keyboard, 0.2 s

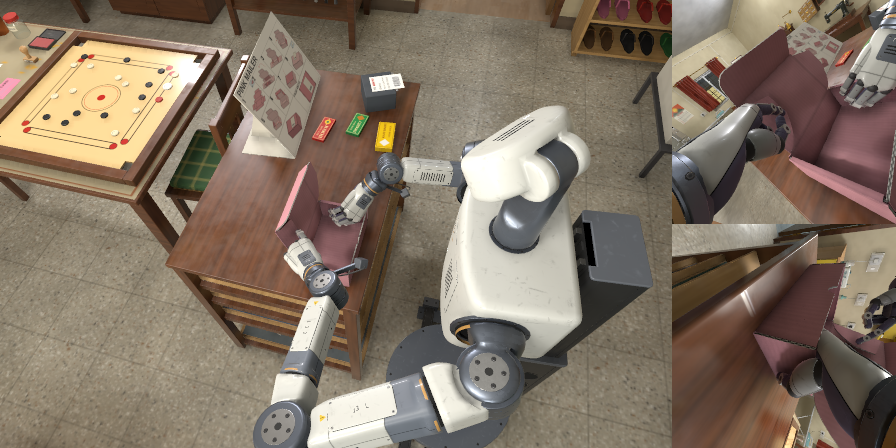R -61 1124 752, -65 69 32, -30 15 -94, 4, tips 11 38 122, 19 57 123, 4 58 122, -12 56 120, -27 59 109. L -150 1029 557, -21 91 37, 46 42 -78, 0, tips 33 -78 95, 30 -112 121, 5 -40 64, -10 -37 59, -22 -38 54. Base. Camera 1965, -5 84 54, 100 7 0

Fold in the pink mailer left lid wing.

R> x4 L> d2 s1 e1
